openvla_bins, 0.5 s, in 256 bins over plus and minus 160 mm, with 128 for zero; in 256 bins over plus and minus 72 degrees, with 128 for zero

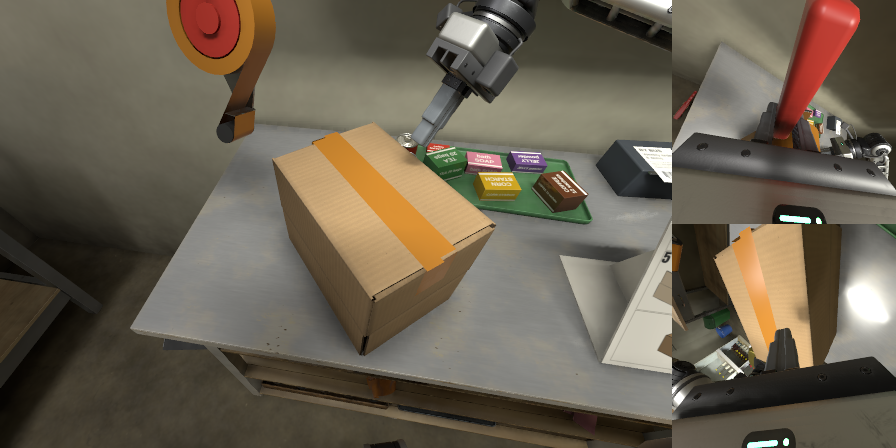R 115 -117 397, -48 76 43, 69 3 72, 0. L -183 -294 338, 45 -7 89, 85 -27 -45, 22. Base. Head -6 50. Camera 1293, 0 -64 -77

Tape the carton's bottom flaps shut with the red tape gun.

128 128 128 128 128 128 0 102 138 179 90 99 82 0 128 128 128 128 128
